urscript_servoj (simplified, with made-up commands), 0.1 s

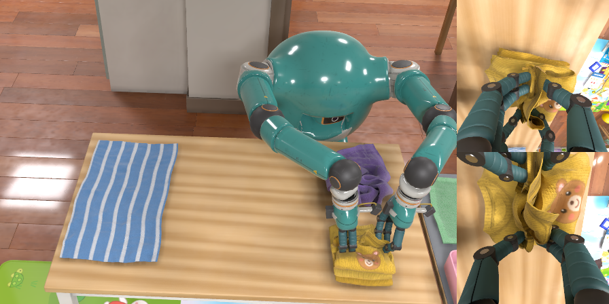R joints 142 36 -86 40 111 -93 38, 690 -48 847, 3 15 -99, 100 -4 3, 15, tips 0 -21 145, 12 12 146, -12 11 146. L joints 140 36 -79 39 -75 95 37, 696 50 852, 5 -16 -99, 100 1 5, 14, tips 0 20 145, 12 -11 146, -12 -12 146. Torso joints 220. Base. Camera 1581 -403 1993, -73 5 -68, 5 100 2
right: servoj([2.4789, 0.6234, -1.4970, 0.6976, 1.9304, -1.6274, 0.6695])
right: rq_move(224)
right: set_thumb([0.000, -0.021, 0.145])
right: set_index([0.012, 0.012, 0.146])
right: set_middle([-0.012, 0.011, 0.146])
left: servoj([2.4486, 0.6233, -1.3826, 0.6884, -1.3156, 1.6510, 0.6389])
left: rq_move(226)
left: set_thumb([0.000, 0.020, 0.145])
left: set_index([0.012, -0.011, 0.146])
left: set_middle([-0.012, -0.012, 0.146])
set_torso([0.220])
set_base([0.000, 0.000, 0.0000])

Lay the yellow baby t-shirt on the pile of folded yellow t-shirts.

right: servoj([2.4736, 0.6680, -1.4977, 0.7958, 1.9086, -1.5736, 0.7120])
right: rq_move(227)
right: set_thumb([0.000, -0.020, 0.145])
right: set_index([0.012, 0.011, 0.146])
right: set_middle([-0.012, 0.012, 0.146])
left: servoj([2.4380, 0.6688, -1.3843, 0.7929, -1.3323, 1.6015, 0.6861])
